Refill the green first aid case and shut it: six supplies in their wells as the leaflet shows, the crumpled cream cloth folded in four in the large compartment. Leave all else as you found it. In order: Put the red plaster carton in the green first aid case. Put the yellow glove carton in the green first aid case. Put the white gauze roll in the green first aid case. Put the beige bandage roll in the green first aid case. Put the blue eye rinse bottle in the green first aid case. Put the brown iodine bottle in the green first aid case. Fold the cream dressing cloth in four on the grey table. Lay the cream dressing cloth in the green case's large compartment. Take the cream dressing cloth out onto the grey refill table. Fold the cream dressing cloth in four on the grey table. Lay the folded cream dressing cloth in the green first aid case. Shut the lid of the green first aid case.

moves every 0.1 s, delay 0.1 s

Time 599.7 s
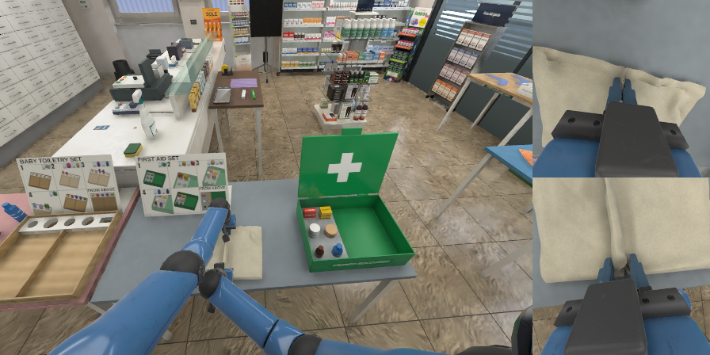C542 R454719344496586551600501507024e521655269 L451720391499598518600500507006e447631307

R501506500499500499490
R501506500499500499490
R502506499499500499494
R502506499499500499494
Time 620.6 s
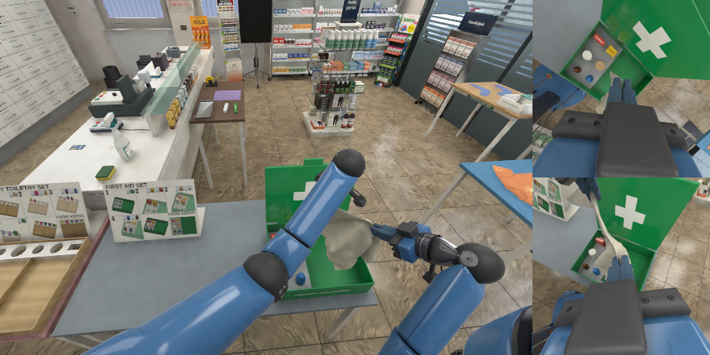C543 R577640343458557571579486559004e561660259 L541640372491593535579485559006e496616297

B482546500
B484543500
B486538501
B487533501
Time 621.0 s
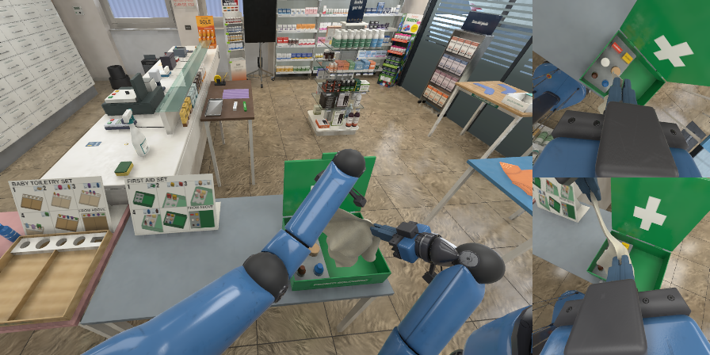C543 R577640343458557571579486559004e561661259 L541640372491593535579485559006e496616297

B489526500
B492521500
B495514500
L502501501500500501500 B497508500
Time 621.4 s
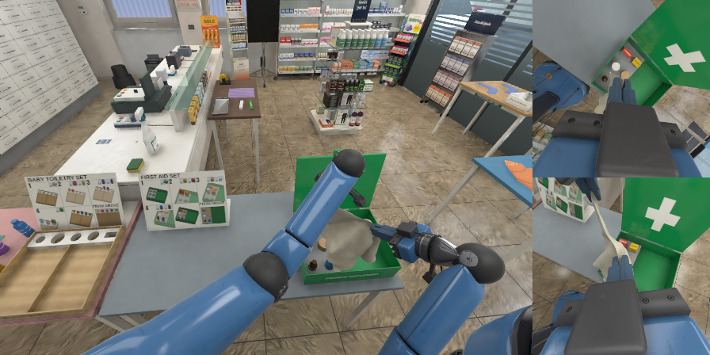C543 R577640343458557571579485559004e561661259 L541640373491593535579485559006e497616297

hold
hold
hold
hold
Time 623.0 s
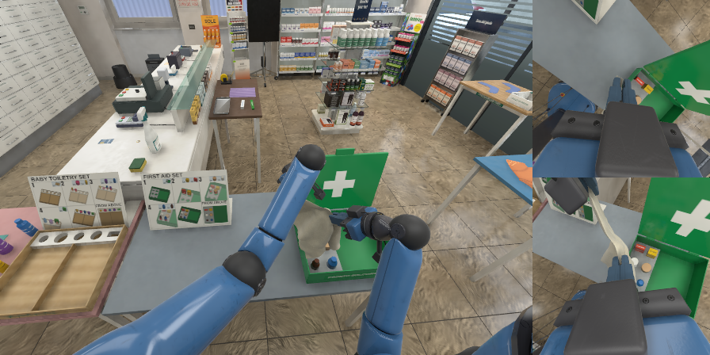C543 R546642355458566563580494560004e555660264 L511642385479590539581494559006e484623301

R452507509495502501500 L455507512501501504500
R450509504497502501500 L455509508501502504500
R450510499498503500500 L456511504501503503500
R452512495498504500500 L458513500501504502500
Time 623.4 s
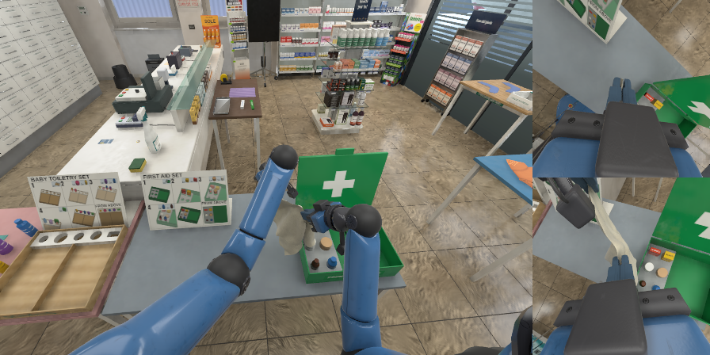C543 R525645359460569560582498557004e549660266 L491645390473588540582499557006e474628302

R453514491499504501500 L461513498501504501500
R454516487499504501500 L463515495501504501500
R456516486500505501500 L464516493500505501500
R456516485500505500500 L465517493500505501500
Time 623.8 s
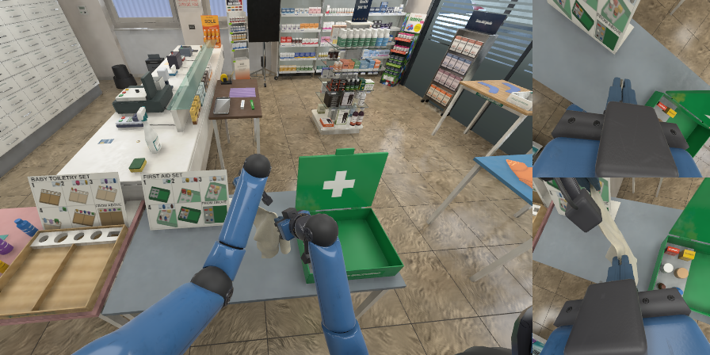C543 R504652356464571561586500552004e545661261 L473652390474587543585499552006e464637297

R456516485500504500500 L464517493500505500500
R457516485500504501500 L465516493500505500500
R460515486500504501500 L467515493500504500500
R468511489500504500500 L475512495500503500500
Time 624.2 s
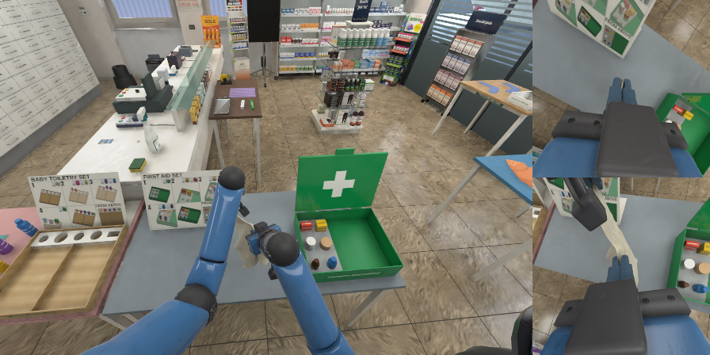C543 R485659349468571563589500545004e543661258 L457659387478587545589500545006e454644291

R478508492 L483508496500503500500
R490504496 L492504498
L498501500
hold
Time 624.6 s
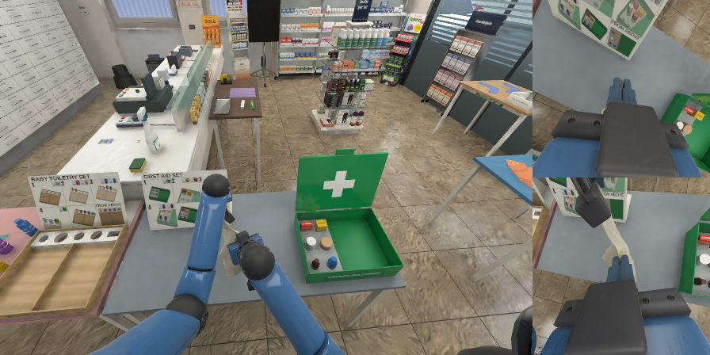C543 R475663346471571564591499542004e541661258 L449663385480587546591499541006e450647287

L501499500
R500499500500501500500
hold
R499500499 L500500499
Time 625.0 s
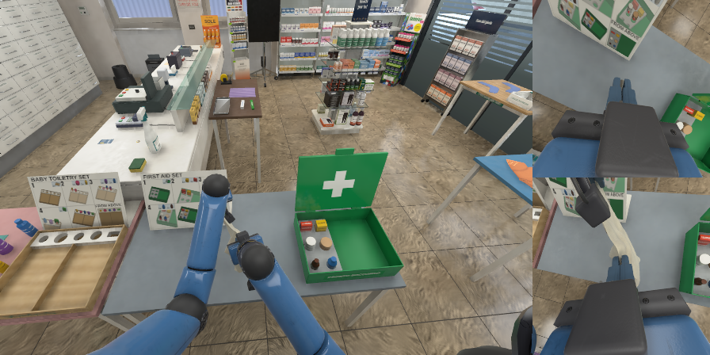C543 R475663346471571564591500541004e540661258 L449663385480587546591500541006e450647287

R499505499e500505500 L500505500e500505500
R500512500e500513500 L500512500e500512500
R501519500e501519499 L500519500e500519500
R500524500e502521498 L500524500e500521499
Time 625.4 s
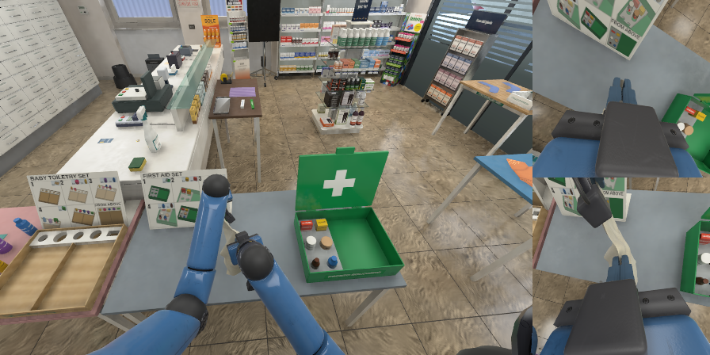C543 R474663346471571564591499541004e540661258 L449663385480587546591500541006e450647287

R500525500e502521498 L500526500e500522498
R500522500e501521499 L500522500e500521499
R500520500e500521500 L500519499e500520500
R500519499e500520500 L500519499e500520500
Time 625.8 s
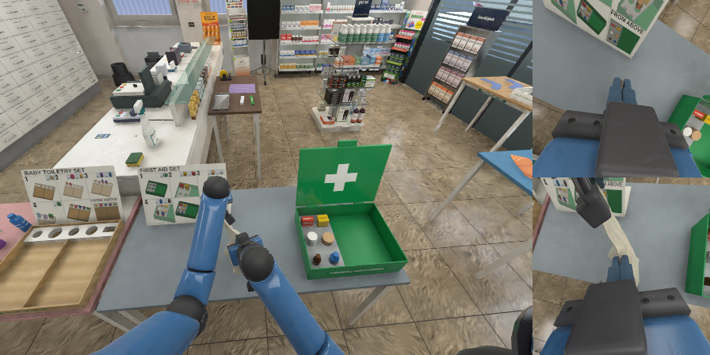C543 R475665346471571564591500541004e541661257 L449665385480587546591500541006e450648286

R500518499e500520500 L500519500e500519501
R500518500e500520500 L500518500e500519501
R500517500e499520501 L500516500e500519502
R500512500e498518502 L500511500e501517503
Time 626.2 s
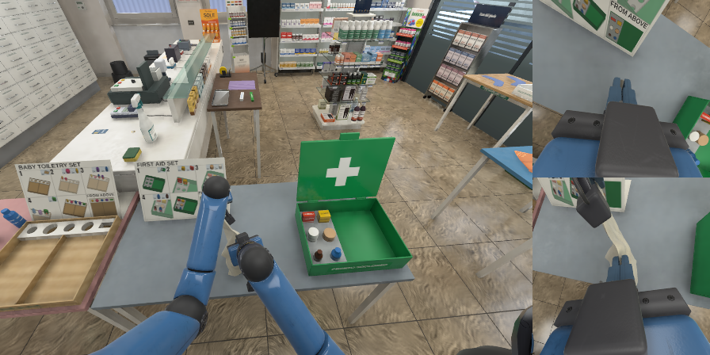C543 R474665346471571565591500541004e541661257 L449665385480587546591500541006e450648287

hold
hold
hold
hold
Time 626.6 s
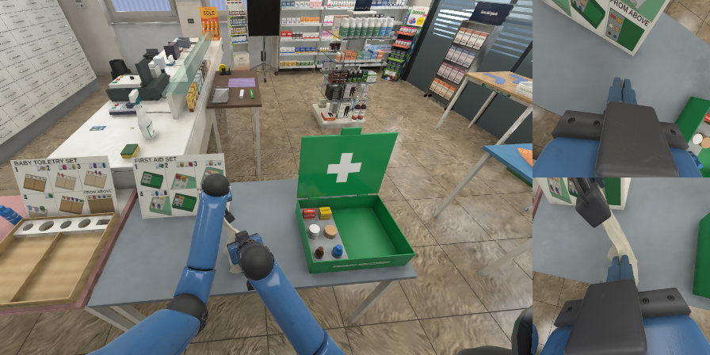C543 R474663346471571564591500541004e540661258 L449662385480587546591500541006e450647287

hold
hold
hold
hold
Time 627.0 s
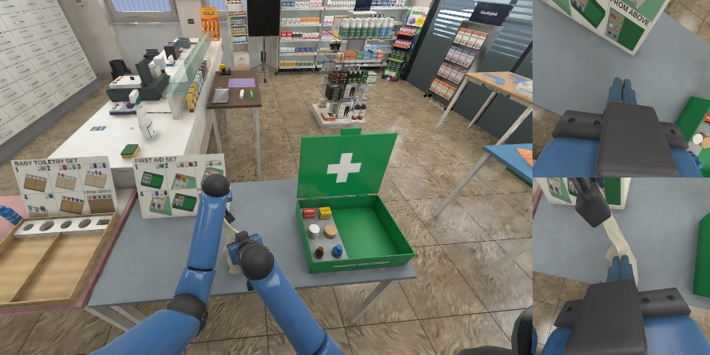C543 R474663346471571564591500541004e540661258 L449663385480587546591500541006e450647287

hold
hold
hold
hold
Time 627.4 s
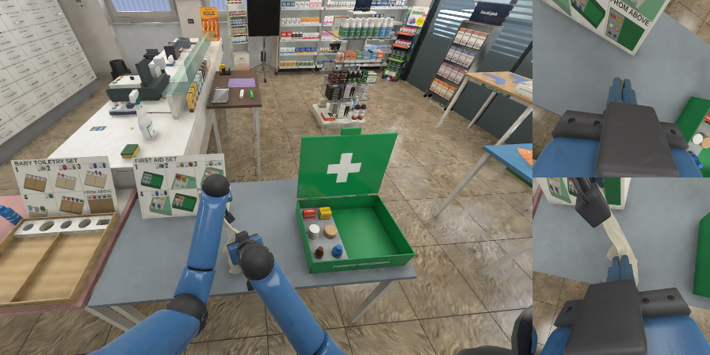C543 R474663346471571564591500541004e540661258 L449663385480587546591500541006e450647287

hold
hold
R504504501496501499500 L506505502496501499500
R509509502492502498500 L513510504491502497500
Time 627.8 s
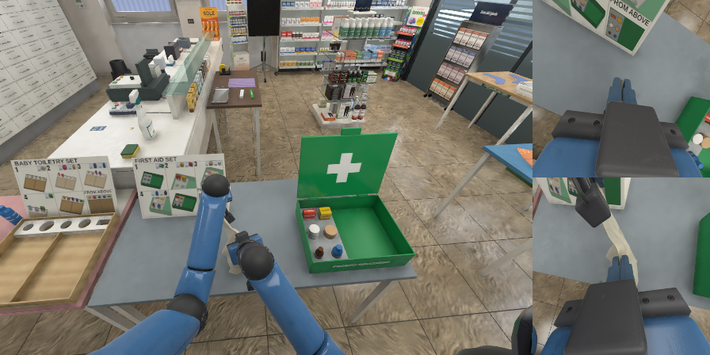C543 R475663346471571564591500541004e540661258 L449663385480587545591500541006e450647287

R513513504489503496500 L519513506487502495500
R516515504487503495500 L522516508484503494500
R517516504486503495500 L523517508483504493500
R516517504486503495500 L523516507483504493500
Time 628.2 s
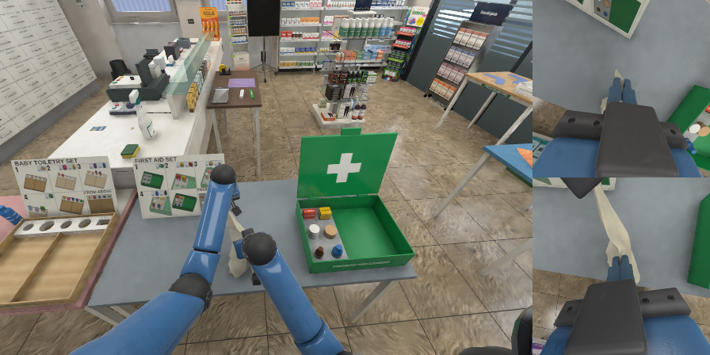C543 R481669347478583552593501538004e538660262 L458670388488596526593501537006e452641296

R512518503486504494500 L520517506484503493490
R507519500487504494500 L514518504486503493500
R493520496491504495500 L499520499490504492500
R479521492496503495500 L486521495496504491500
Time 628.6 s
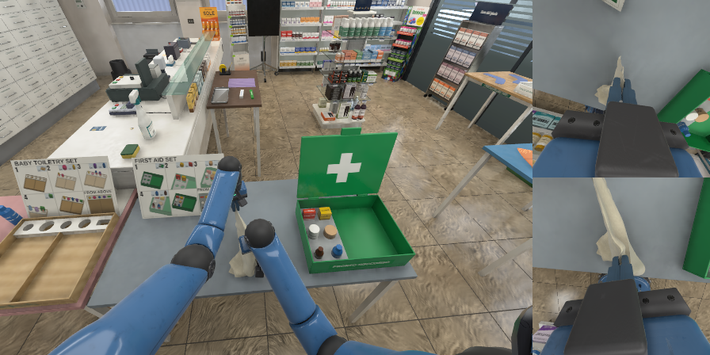C543 R484678348488593535595500532004e534658269 L465678390499600504595499532006e453628308

R471521489499503496500 L477521492500503492500
R469520488501503497500 L473521491502502493500
R470521489501502497500 L474521492502502492500
R472522491501502498500 L477522493502502492500
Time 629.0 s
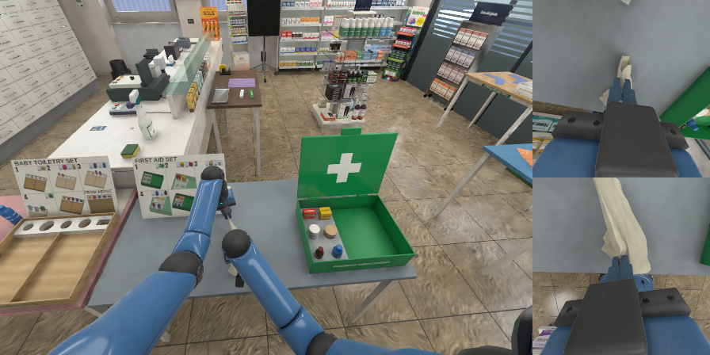C543 R473687344495594534596494528004e530657270 L455687387512599503595488528006e447632306

R475523493501502498500 L479523494502502492500
R476524493500502498500 L480524494503502492500
R476524492500501498500 L480524494503502492500
R477524492501501498500 L480525494502501491500
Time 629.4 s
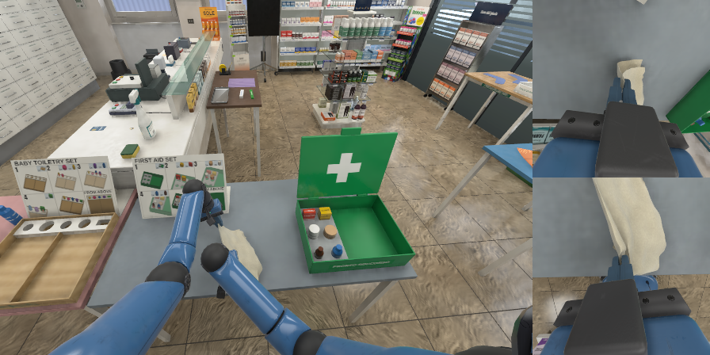C543 R461698340500594535596490525004e523655270 L446698384524597506594475525006e438637301

R477524493501502499500 L480524494502501491500
R478524493500502499500 L480523494503501492500
R481521494500501499500 L483521495502501493500
R485516495500500499532 L486517496502501494500
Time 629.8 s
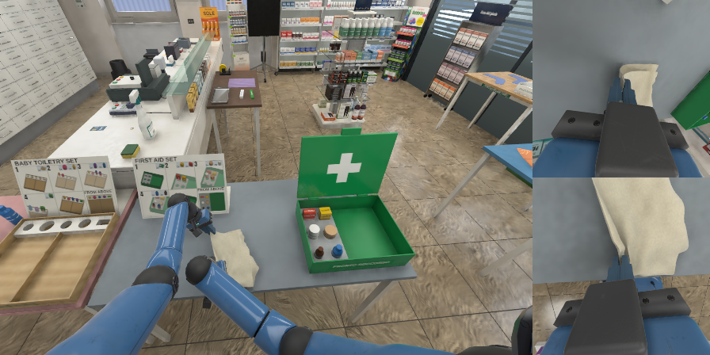C543 R451709337503593536596488523004e516652271 L437709382537593509590462522005e432637300

R492509497500500499500 L492509498
hold
L501499500500500500500
hold
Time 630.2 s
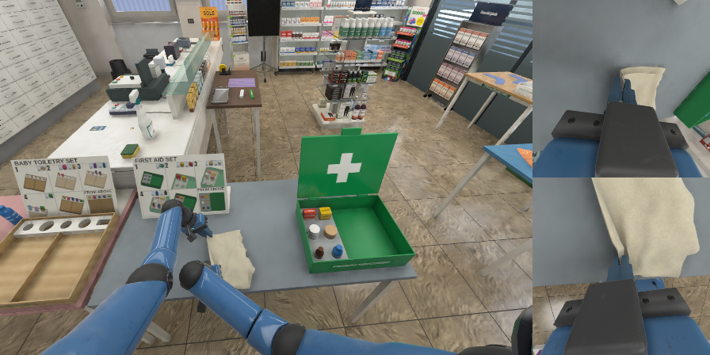C543 R448712336505593536596486523010e512650272 L435712381541591510588458521005e428636300

hold
hold
hold
R500498500
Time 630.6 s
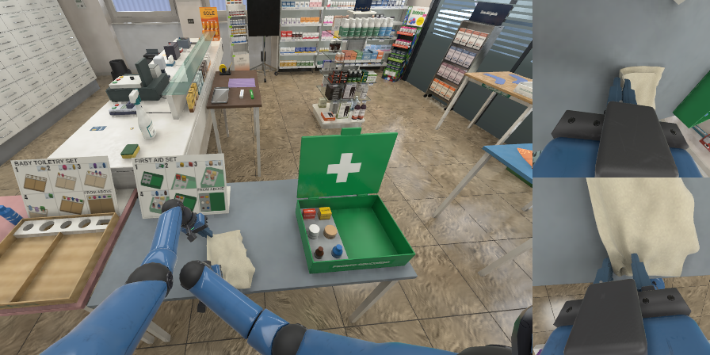C543 R448712336504593536596486523036e512650272 L435712381541591510588458521005e428636301

R505487500
R512474501
R519465505
R525462512499500501500
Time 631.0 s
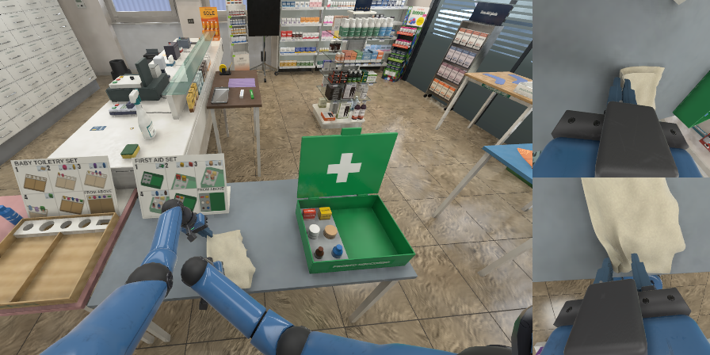C543 R452704337504593536596487523036e515651271 L435712381541591510588458521005e428636301

R531472522498500502500
R534485531497500503500
R536494537496500504500
R536497538495499504500
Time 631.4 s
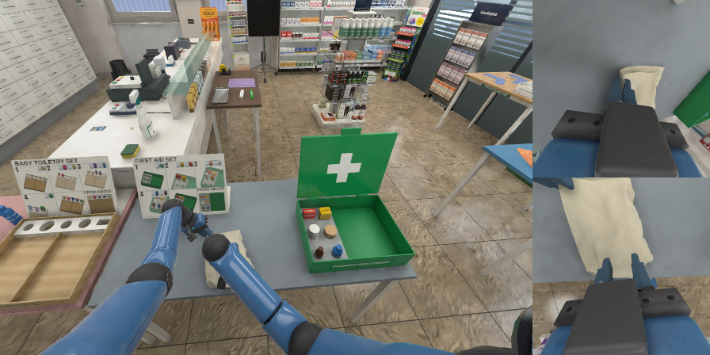C543 R465694348500595532597491524036e521653274 L435712381541591510588458521005e428636301

R534497537496499504500
R532498534497500503500
R526498527497500503500
R518498519
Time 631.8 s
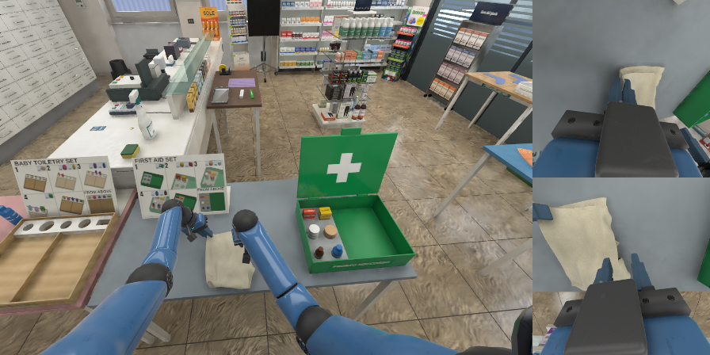C543 R479693363495596526597499525036e526652281 L435712381541591510588458521005e428636301

R509499510499500501500
hold
R500499500
hold
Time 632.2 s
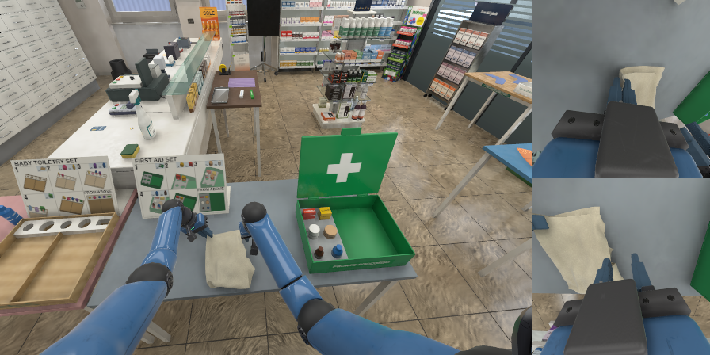C543 R483693367493597525597501525036e528651285 L435712381541591510588458521005e428636301

R499501501501500500500
R490507507503500501500
R480515515506499501500
R470521522509499502500
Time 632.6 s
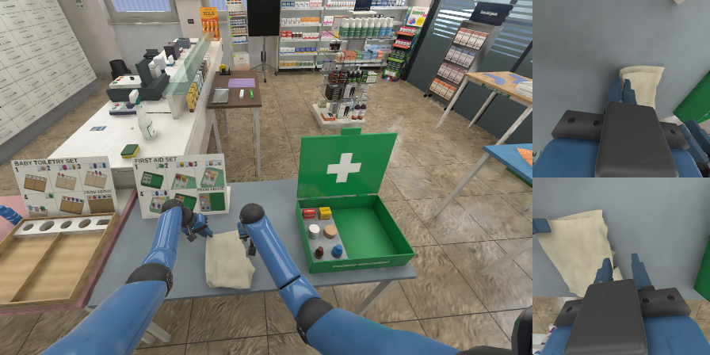C543 R480695370492596528597501525036e527650286 L434712381541591510588458521005e428636301

R465525527511500503500
R463527528512500503500
R465526526512499503500
R474524518511499503500
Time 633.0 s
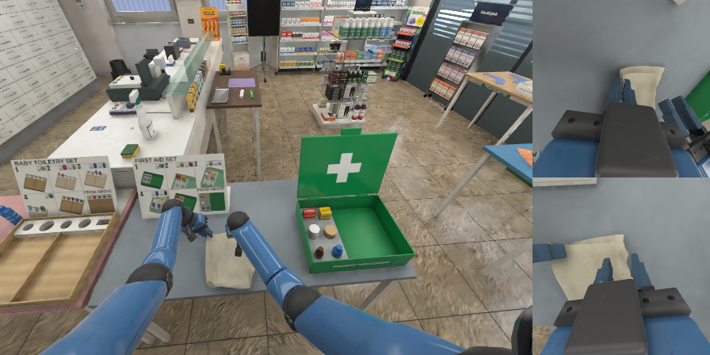C543 R465707381489590542597500526036e520645291 L435712381541591510588458521005e428636301

R485523511509499503500
R493522504508499503500
R498519501507500502500
R500512500504500501500
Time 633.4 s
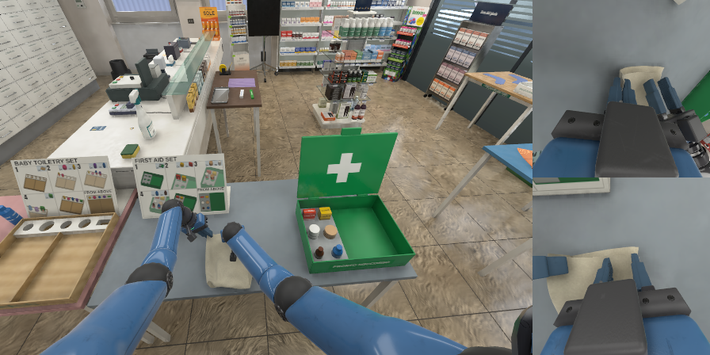C543 R459717385485583553596500527036e514640295 L435712381541591510588458521005e428636301

hold
hold
R500502500500500501490
R500502499500500500490
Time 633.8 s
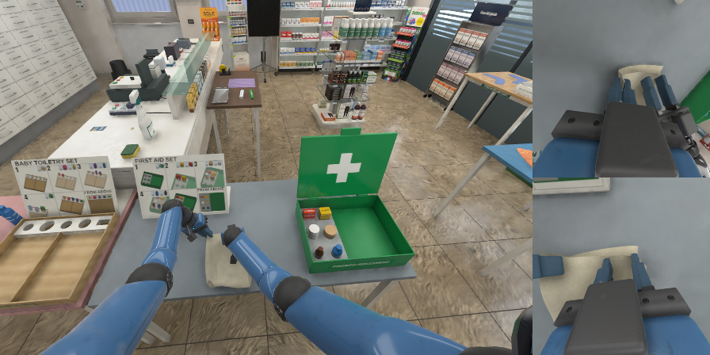C543 R459718386484582555596500527036e513640295 L435712381541591510588458521005e428636301

R501502499499500500490
hold
hold
R501503499500500500490
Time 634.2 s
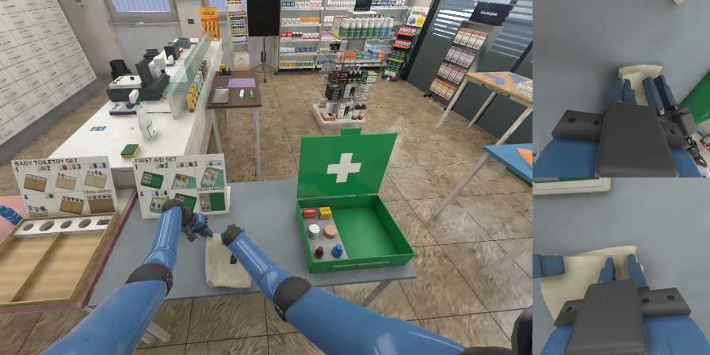C543 R459718385484582555596500527026e514640295 L435712381541591510588458521005e428636301

R501503499500500500490
R502503499499500500492
R502503499499500500492
R502503499499501499492
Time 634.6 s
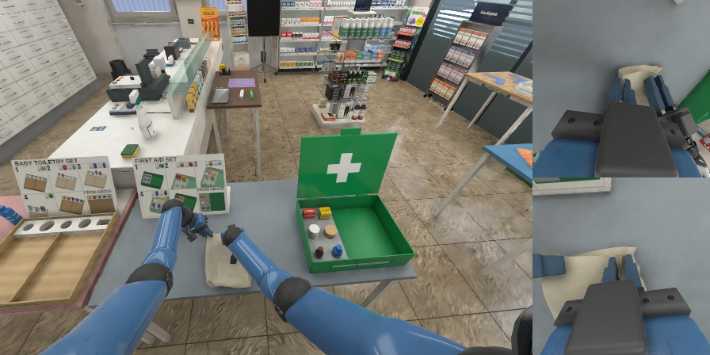C543 R459718385484582555596501527016e514640294 L435712381541591510588458521005e428636301

hold
R502503499499500499495
L498499500
hold
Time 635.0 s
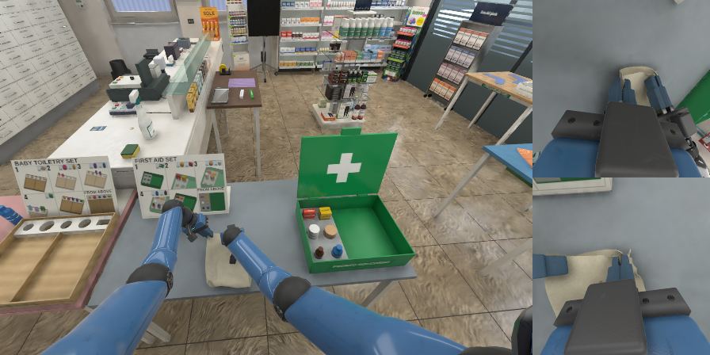C543 R458718385484582555596501527004e513640294 L435712381541591510588458521005e428636301

hold
hold
R504503500500501499490
hold
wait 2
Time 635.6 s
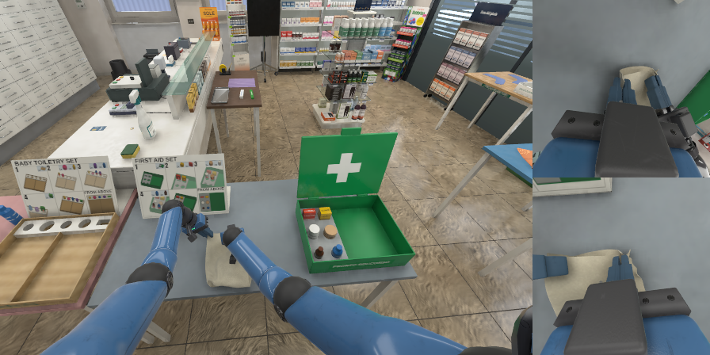C543 R458718385484581556596501527003e513640295 L435712381541591510588458521005e428636301

R503493499
R502483499
R501476499
R500473500
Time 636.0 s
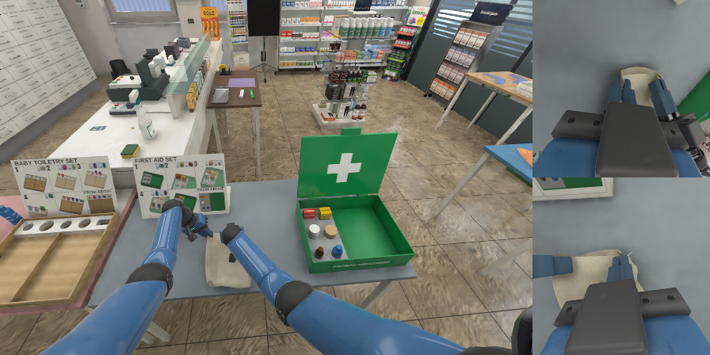C543 R458713385484582555596501527003e515642293 L435712381541591510588458521005e428636300

R499476500
R499482500
R499490500
hold
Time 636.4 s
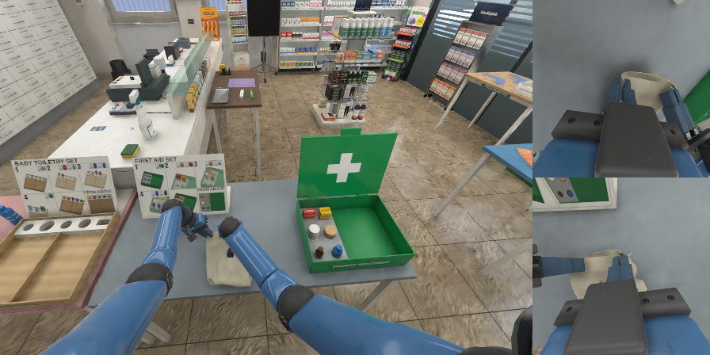C543 R458704385484582555596501527003e516643291 L435712381541591510588458521005e428636301

hold
hold
R501499500500499500500
R501499500500495500500
R501499501501492500500
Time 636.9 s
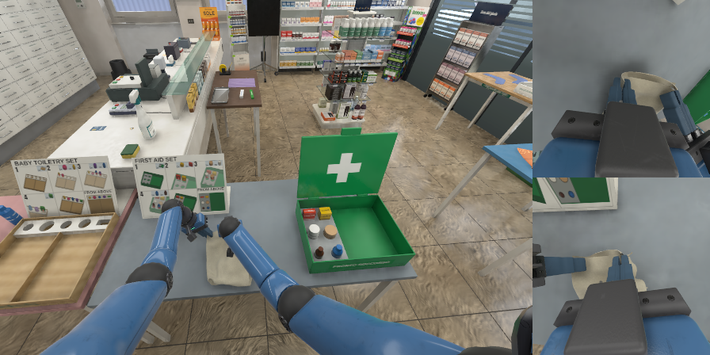C543 R458704385484582555596501527003e516644291 L435712381541591510588458521005e428636301

R500498501501488501500
R500498501501485501500
R500498501501484501500
R500497501502483501500
